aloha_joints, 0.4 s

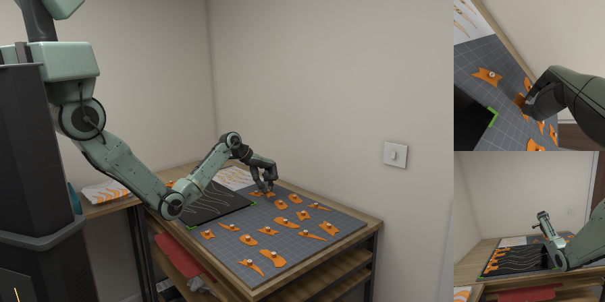R joints 25 28 93 -22 -83 -3, 644 -347 82, -16 -30 -94, 83 -55 4, 1, tips 20 41 148, 22 70 150, 8 52 82, -13 50 73. Torso joints 620. Base. Camera -531 -688 628, 88 38 -29, 38 -92 -7
[0.431, 0.494, 1.625, -0.376, -1.456, -0.045, 0.01, 0.020, 0.041, 0.148, 0.022, 0.070, 0.150, 0.008, 0.052, 0.082, -0.013, 0.050, 0.073, 0.620, 0.000, 0.000, 0.000]

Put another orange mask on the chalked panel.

[0.201, 0.464, 1.680, -0.517, -1.574, 0.130, 0.00, 0.020, 0.045, 0.147, 0.022, 0.065, 0.149, 0.008, 0.052, 0.082, -0.013, 0.050, 0.072, 0.620, 0.000, 0.000, 0.000]
